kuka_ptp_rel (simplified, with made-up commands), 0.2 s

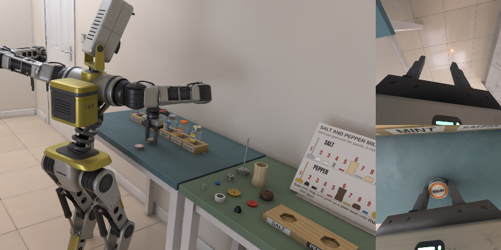R joints 93 38 -112 125 -100 72 97, 324 -118 17, 0 0 -100, -15 -99 0, 45. L joints 68 117 -68 99 -80 90 -148, 215 594 163, 0 0 -100, -74 67 0, 63. Torso joints 421. Base. Camera -984 -1035 644, 83 45 -32, 50 -86 10

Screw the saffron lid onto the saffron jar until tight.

R: PTP_REL {A1 2.96, A2 1.20, A3 1.51, A4 0.48, A5 3.65, A6 2.16, A7 -6.60}
R: GRIP(34.7)
